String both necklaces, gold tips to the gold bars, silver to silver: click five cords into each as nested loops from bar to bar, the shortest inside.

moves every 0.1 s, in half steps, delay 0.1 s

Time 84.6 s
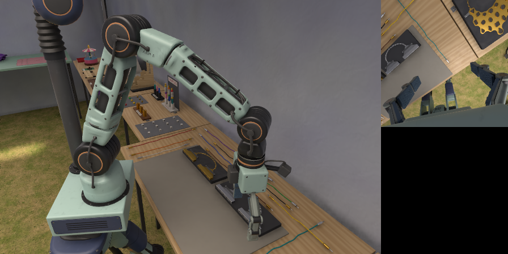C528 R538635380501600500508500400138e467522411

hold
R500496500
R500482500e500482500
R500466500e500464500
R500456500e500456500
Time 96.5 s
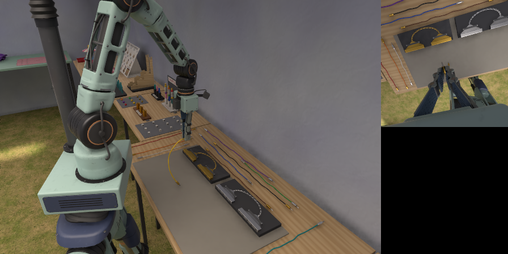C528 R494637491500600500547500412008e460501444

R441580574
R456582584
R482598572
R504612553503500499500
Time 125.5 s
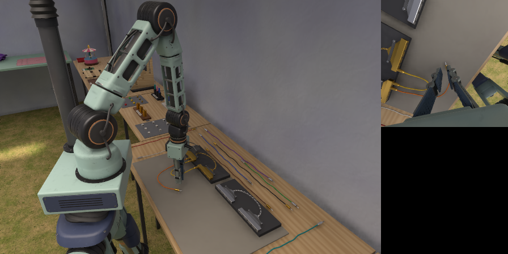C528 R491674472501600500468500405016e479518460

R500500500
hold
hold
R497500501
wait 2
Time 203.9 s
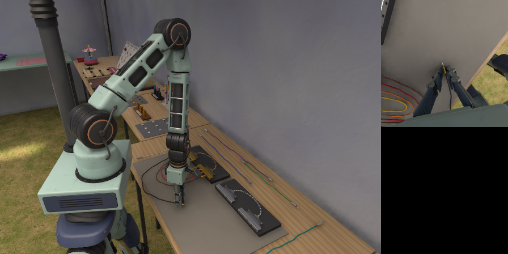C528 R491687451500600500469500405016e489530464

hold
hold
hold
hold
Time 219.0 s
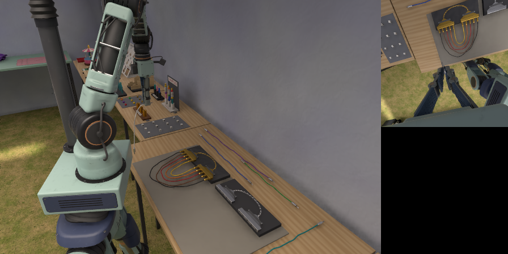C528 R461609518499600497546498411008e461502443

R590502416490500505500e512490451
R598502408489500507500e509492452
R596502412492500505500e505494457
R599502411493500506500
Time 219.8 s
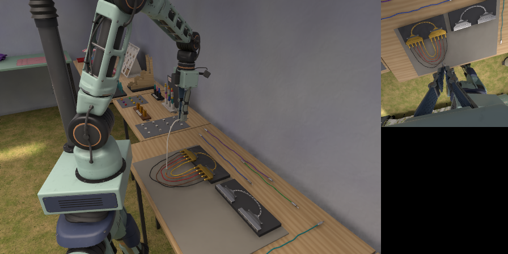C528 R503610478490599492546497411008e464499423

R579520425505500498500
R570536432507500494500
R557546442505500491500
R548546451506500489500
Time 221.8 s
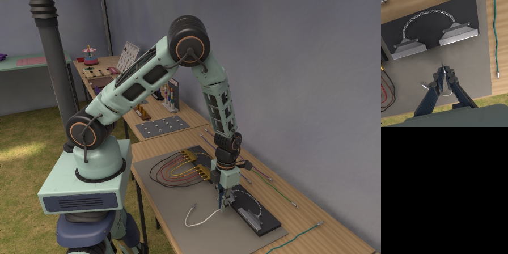C528 R532678431499600500546500411008e504527410

R506518507
hold
R500500500
hold
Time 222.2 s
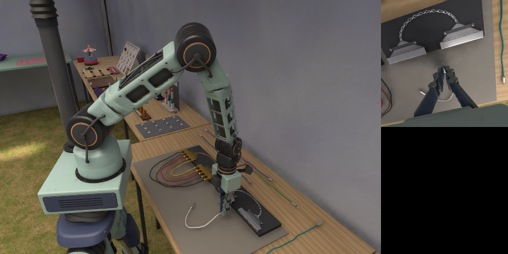C528 R532680432500600500546500411008e506529411

hold
R511504500
R522510497500498500500
R531514496
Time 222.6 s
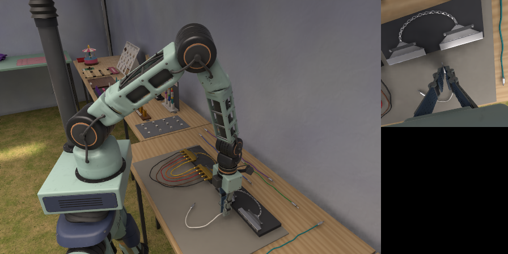C528 R535681432500600500546500411008e507531410

R536512496
R530508500
R523504506
R519500511
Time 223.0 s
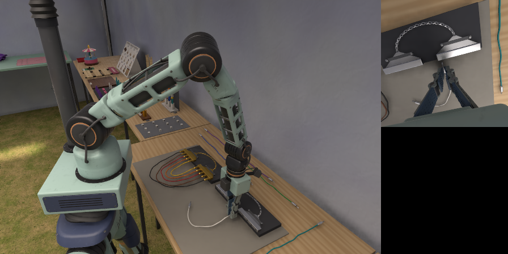C528 R541683432500600500547500411008e509535409

R519498511
R519500511501500496500
R525498513
R527498514505500493500
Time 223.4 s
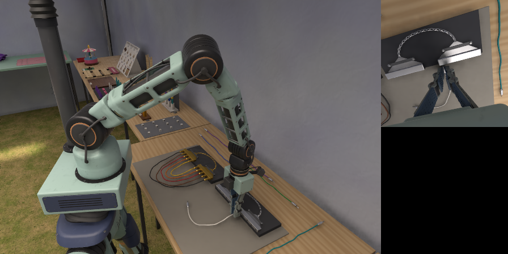C528 R544683433500600500546500411008e510536409

R532498518
hold
hold
R509498505501500496500
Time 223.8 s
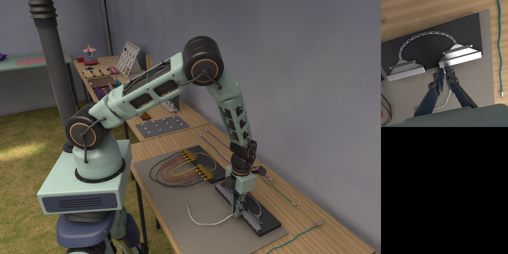C528 R545683434500600500546500411008e511537409

R498498499501500498500
R496498499
R496498499500500500500
hold
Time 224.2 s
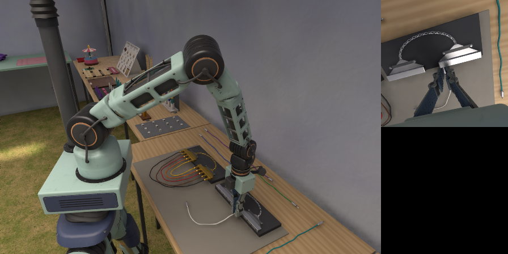C528 R545683434500600500546500411008e510536409

hold
R496498499500498500510
R496498499500498500505
R498498499500500500500
hold
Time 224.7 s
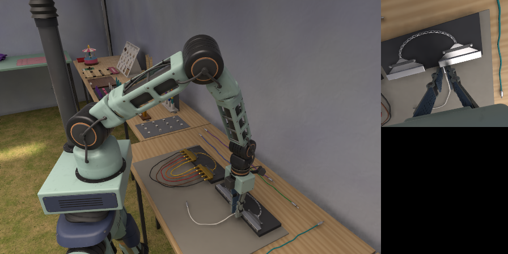C528 R544683433500600500547500412015e510536409

R500498500
R500486500
R495470502500496500503
R466456511500478500500
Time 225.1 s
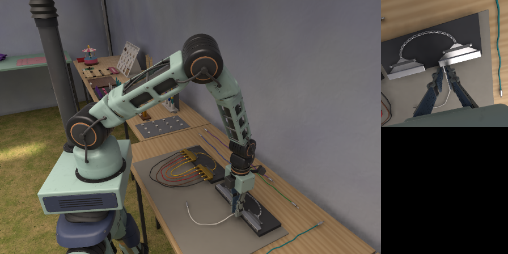C528 R544681433500600500547500412013e508534409

R437450522500454500500
R410460531500434500500e460450505
R394476534499424502500
R386492539499418502500
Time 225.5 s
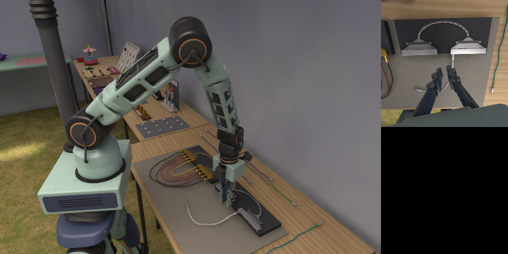C528 R529672439501600500577500436016e500523411

R387502540499420502500
R395512536499424502500
R405518533500430500500
R427516524500448500500
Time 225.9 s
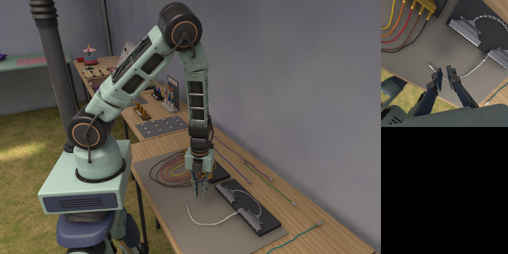C528 R505673447501600500600499490016e495518428

R456510516499470502500e489500553
R479506505499486502500e500504517
Re503504503
hold
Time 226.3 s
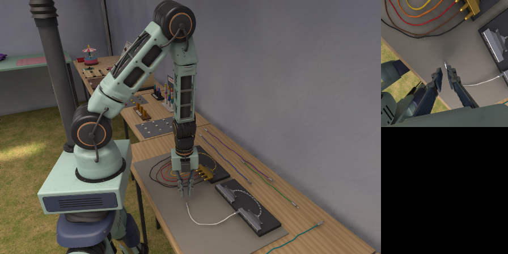C528 R496674450500600500599500511016e493518436

hold
R503510497e508510503
R506522496
R508536495500498500500e536534494
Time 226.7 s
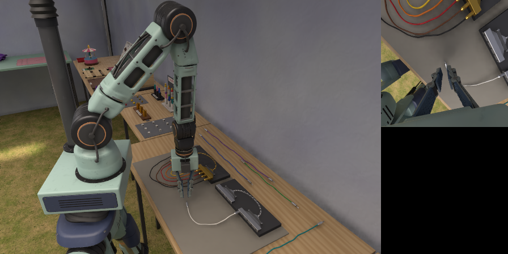C528 R497676450500600500599500511016e495520437

R509544493e553548472
R507540492e548546467
R506530496e536536473
R502524501e527528480
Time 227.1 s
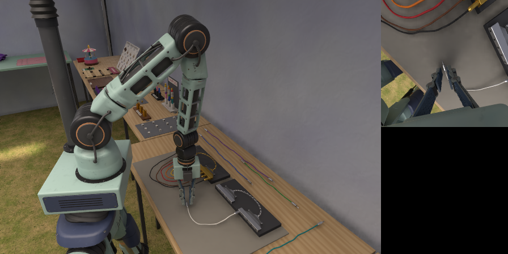C528 R498685448500600499599500512016e504529431

R502518501e521524484
R500510500e512512491
Re504506495
R500504500500500500492
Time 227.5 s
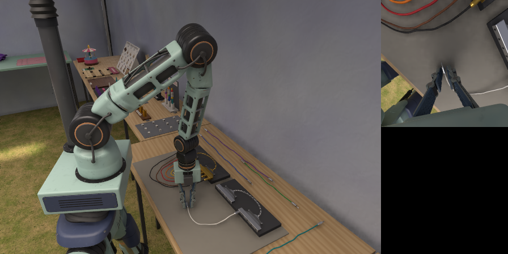C528 R498687448500600500599500512016e507532429

R500504500500498500492
R500504500500500500492
R502504501500500500489
Re503502503
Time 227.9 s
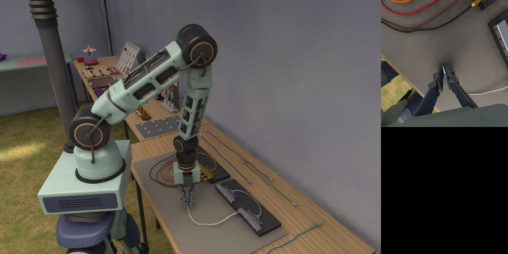C528 R498687448499600500599500512009e507532429

hold
hold
hold
R504486499500504500500
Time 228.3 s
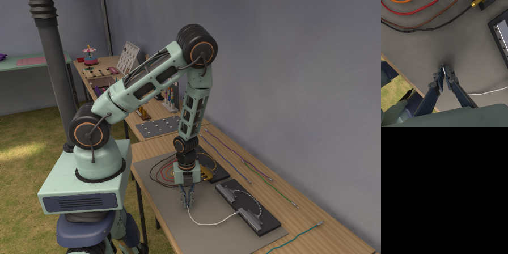C528 R498687448499600500599500512008e507532429

R510470497498510499500
R520472497498528499500e463462537
R533482497500544500500
R544488497500552500500
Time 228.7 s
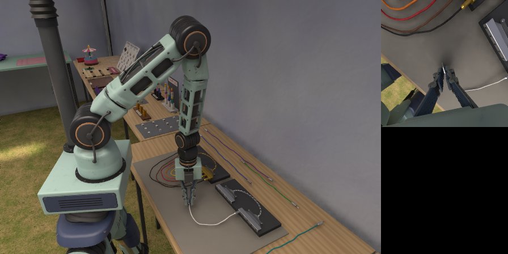C528 R501682448500600500600500497008e500525435

R555490497500566500500
R562494493500582500500
R571496492502590501500
R572496495502590501500
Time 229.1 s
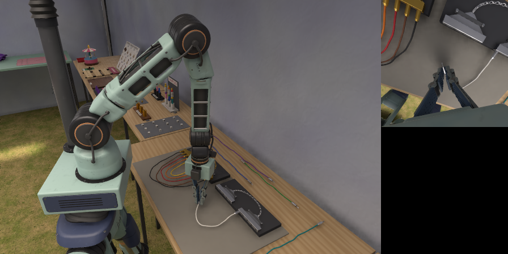C528 R514681446500600500584500446008e504527424

R560496494501574498500
R540498495501552498500
R522500497501530498500
R509500499500510500500
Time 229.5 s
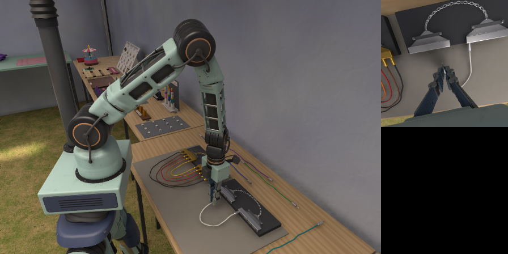C528 R526680445500600501548501413008e505529420

hold
hold
R509504499
R520510497
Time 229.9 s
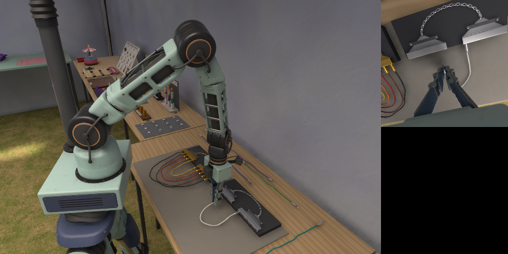C528 R527680445500600500547500412008e506529420

R529514496
R531512496
R527508501
R523502508
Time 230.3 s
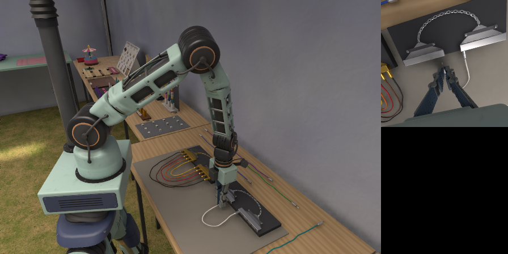C528 R533683445500600500547501412008e509533417

R518500509
R518500509
R521500512501500496500
R522498515502500494500
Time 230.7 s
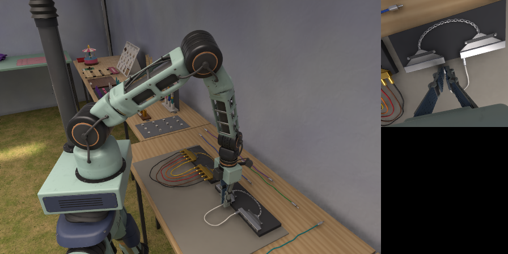C528 R536683446500600500547500412008e510535417

R524498515503500492500
R528498517505500493500
R525496513
R521498512
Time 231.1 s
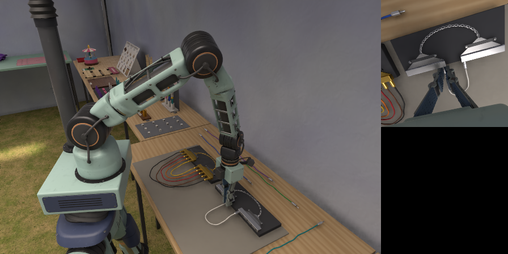C528 R538683447500600500546500411008e510536417

R509498505501500496500e499498496
R497498501500500500500e498498493
R496498499
hold
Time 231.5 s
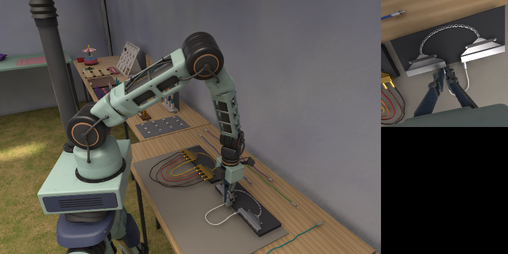C528 R538683447500600500546500411008e510536417

R496498499
hold
R496498501499500502510
R496498499499500502505
hold
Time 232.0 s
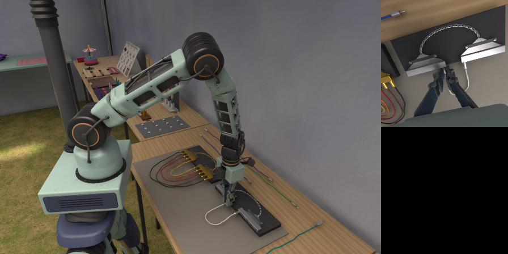C528 R538683447500600500546500411013e510536416

R498500499
R500498500
R500486500
R503470497500504500503
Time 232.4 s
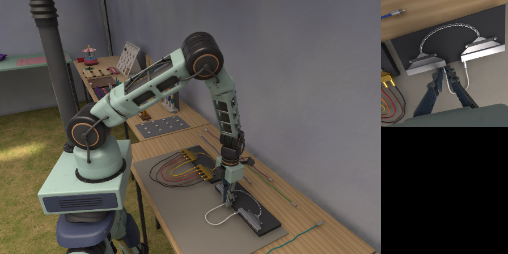C528 R538682447500600500546500411013e510535416

R528456482500526500500
R557450468500550500500
R579456454500570500500
R590468448500582500500
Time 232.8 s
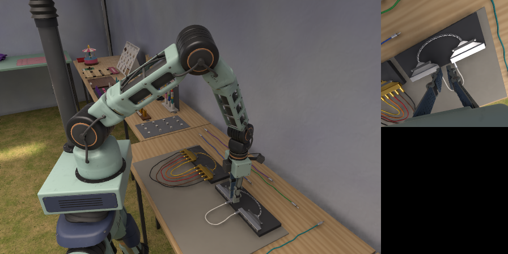C528 R548672441500600500515500401016e507531411

R595480445500586500500
R595486445500586500500e517528487
R595492445498586499500e522536491
R597500446499586497500
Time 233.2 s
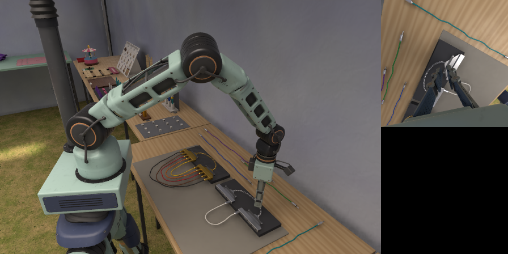C528 R569668428499600500450500413016e511537407

R595510445499586497500
R595516445498586499500
R591520448498580499500
R581520453499572497500
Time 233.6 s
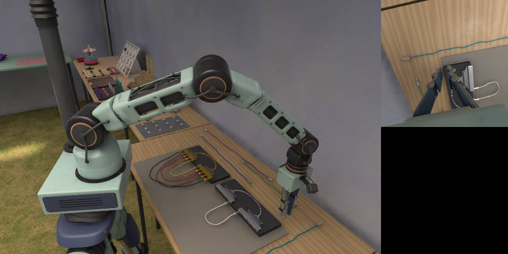C528 R590671416499600500408499460016e518552409

R559514466499552497500
R539508480499534497500
R518504492499516497500
hold
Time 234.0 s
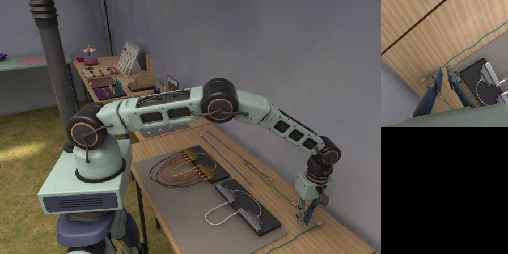C528 R599673411499600500401499488016e521563409

hold
hold
B501498502
B502494510
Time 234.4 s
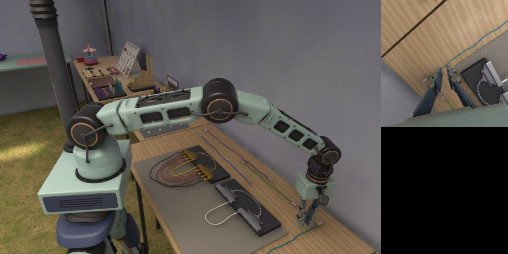C528 R599673411500600500401500488016e521562409

B505487521
B507481531
B510475539
B512471546
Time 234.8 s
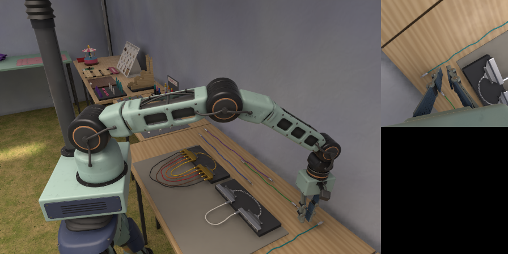C528 R603673420500600500403500477016e525562410

B513468551
B513467553
B513467553
B513468551
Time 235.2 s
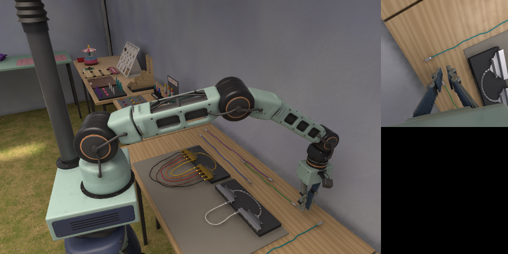C528 R607673433500600500407500464016e532562413

B512471547
B510476539
B507481531
B505487521
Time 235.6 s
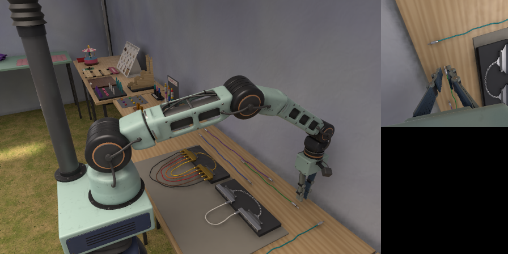C528 R609673445500600500412500453016e537562415

B502494511
hold
hold
hold
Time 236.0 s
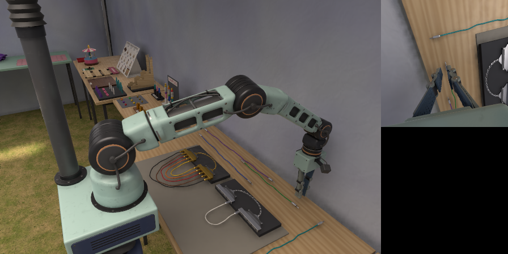C528 R609673447500600500413500451016e538562416

hold
R497510503
R493524507500502500500
R488544513
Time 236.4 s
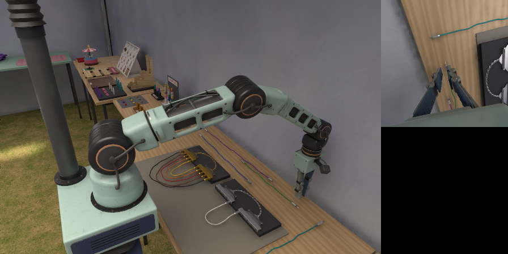C528 R608677448500600500412500452016e538564416

R486552515500502500500
R489548512500502500500
R493536507
R496528504
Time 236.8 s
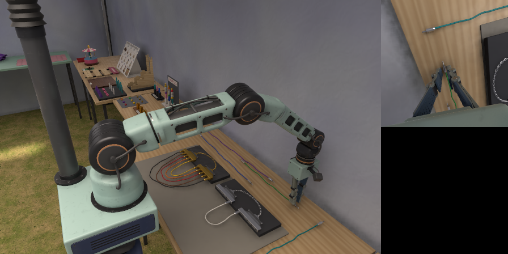C528 R606686450500600500412499453016e538570419

R499522501
R500512500
hold
hold
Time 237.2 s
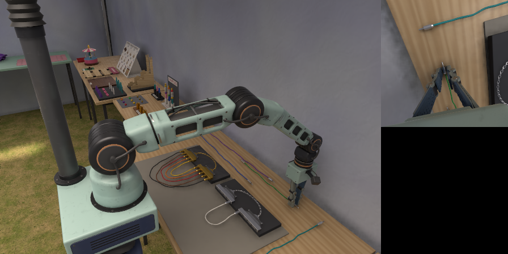C528 R606688450500600500412500453016e539572419

hold
R500504500500500500484
hold
hold
hold
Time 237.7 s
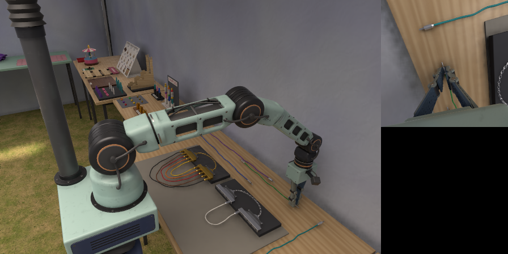C528 R606688450500600500412500453009e539571419

hold
hold
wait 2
R499486499
R496464504500498500500
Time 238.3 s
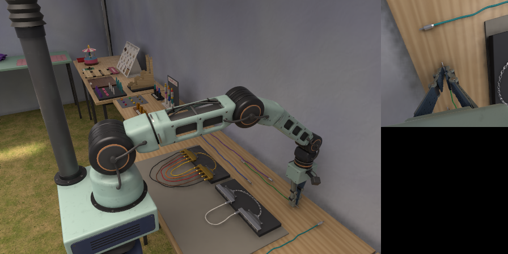C528 R606688450500600500412500453008e538571419

R491434527500486500500
R481414553499472501500
R471408576499460501500
R464410592500452500500
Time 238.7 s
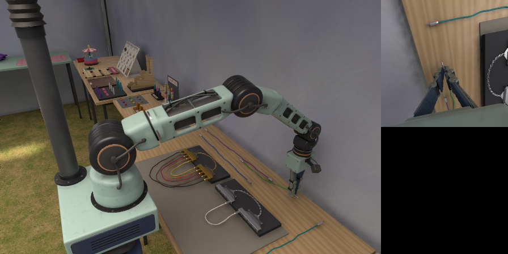C528 R603673458500600500420500440008e534559423

R463414596501448499500
R463412599501446499500
R463410599504446496500
R462412598505448491500e470458518
